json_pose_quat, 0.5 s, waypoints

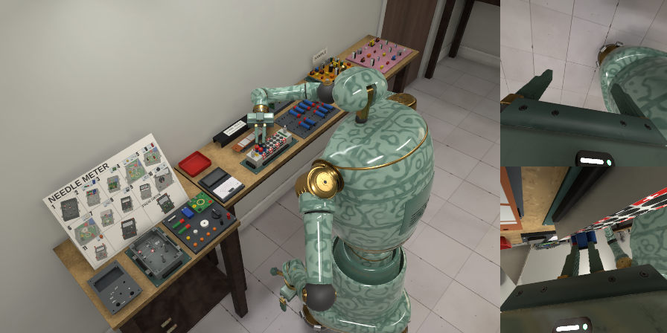R 539 55 880, -59 68 -43, -76 -65 1, 17. L 109 341 497, 0 0 -100, 1 -100 0, 110. Base. Camera -347 895 1983, 53 -46 -71, -71 -70 -7
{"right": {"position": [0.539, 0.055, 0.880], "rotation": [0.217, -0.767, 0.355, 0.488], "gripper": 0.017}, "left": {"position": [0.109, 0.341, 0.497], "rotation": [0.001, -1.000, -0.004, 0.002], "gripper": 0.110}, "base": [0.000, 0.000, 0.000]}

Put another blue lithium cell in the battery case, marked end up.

{"right": {"position": [0.540, 0.055, 0.883], "rotation": [0.219, -0.768, 0.358, 0.485], "gripper": 0.032}}
